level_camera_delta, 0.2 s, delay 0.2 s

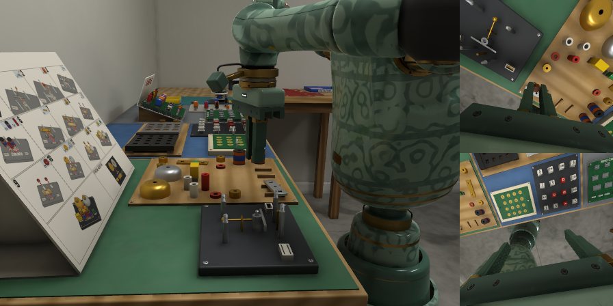R 91 -37 1145, 0 100 0, -6 0 100, 110. L 48 178 634, 0 100 1, -40 -1 92, 13. Base. Camera 266, 0 27 96, 100 -1 0

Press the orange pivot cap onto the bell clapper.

R500500500500500500500 L497500412499501500487 B500500500
